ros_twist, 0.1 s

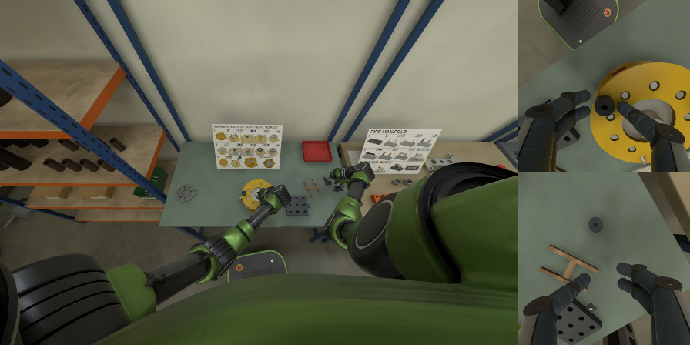R 444 -509 918, 0 0 -100, -71 -70 0, 35, tips 0 -27 146, 12 25 147, -12 26 147. L 405 -112 911, -2 0 -100, 73 68 -2, 35, tips 0 26 145, 12 -26 147, -12 -25 146. Base. Head -11 60. Camera 99 -16 1828, 49 -9 -87, -19 -98 0

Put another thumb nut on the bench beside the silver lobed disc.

right_twist: {linear: {x: 0.000, y: 0.000, z: 0.000}, angular: {x: 0.00, y: 0.00, z: 0.00}}
right_gripper: {position: 0.035}
right_thumb: {thumb_x: 0.000, thumb_y: 0.000, thumb_z: 0.000}
right_index: {index_x: 0.000, index_y: 0.000, index_z: 0.000}
right_middle: {middle_x: 0.000, middle_y: 0.000, middle_z: 0.000}
left_twist: {linear: {x: -0.003, y: 0.003, z: -0.012}, angular: {x: 0.00, y: 0.01, z: -2.10}}
left_gripper: {position: 0.035}
left_thumb: {thumb_x: 0.000, thumb_y: 0.000, thumb_z: 0.000}
left_index: {index_x: 0.000, index_y: 0.000, index_z: 0.000}
left_middle: {middle_x: 0.000, middle_y: 0.000, middle_z: 0.000}
cmd_vel: {linear: {x: 0.000, y: 0.000}, angular: {z: 0.00}}
head: {pan: 0.00, tilt: 0.00}
